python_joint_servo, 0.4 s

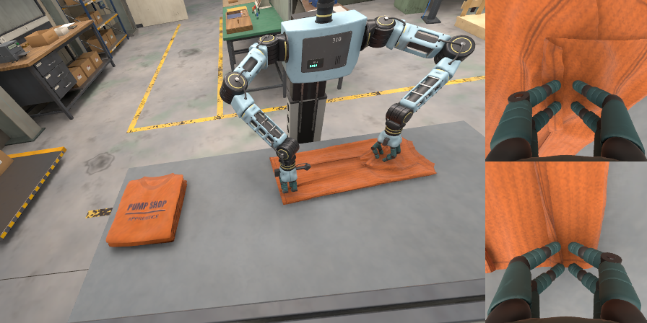R joints 85 41 -120 87 84 -54 47, 497 -228 834, 6 0 -100, 100 6 6, 9, tips 19 -15 129, 19 11 128, -19 11 128, -19 -10 128. L joints 72 58 -109 114 -117 63 102, 384 228 836, 4 0 -100, 79 61 4, 15, tips 18 17 130, 19 -15 130, -19 -15 130, -19 15 130. Torso joints 771. Base. Camera 1087 -351 1635, -70 -6 -71, 6 99 -13
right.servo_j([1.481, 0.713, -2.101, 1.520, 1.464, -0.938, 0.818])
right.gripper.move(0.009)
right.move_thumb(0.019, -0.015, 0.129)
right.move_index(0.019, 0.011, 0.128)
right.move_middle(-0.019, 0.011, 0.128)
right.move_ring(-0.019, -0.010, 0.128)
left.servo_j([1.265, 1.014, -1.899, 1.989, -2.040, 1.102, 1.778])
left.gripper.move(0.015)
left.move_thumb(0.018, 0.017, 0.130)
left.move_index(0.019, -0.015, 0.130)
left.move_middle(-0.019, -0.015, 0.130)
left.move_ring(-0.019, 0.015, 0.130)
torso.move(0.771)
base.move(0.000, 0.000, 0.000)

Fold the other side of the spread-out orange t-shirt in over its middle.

right.servo_j([1.442, 0.645, -2.106, 1.394, 1.567, -0.949, 0.723])
right.gripper.move(0.011)
right.move_thumb(0.019, -0.015, 0.130)
right.move_index(0.019, 0.012, 0.130)
right.move_middle(-0.019, 0.012, 0.130)
right.move_ring(-0.019, -0.012, 0.130)
left.servo_j([1.237, 0.963, -1.899, 1.899, -1.994, 1.080, 1.741])
left.gripper.move(0.004)
left.move_thumb(0.018, 0.010, 0.129)
left.move_index(0.019, -0.006, 0.127)
left.move_middle(-0.019, -0.006, 0.128)
left.move_ring(-0.019, 0.006, 0.127)
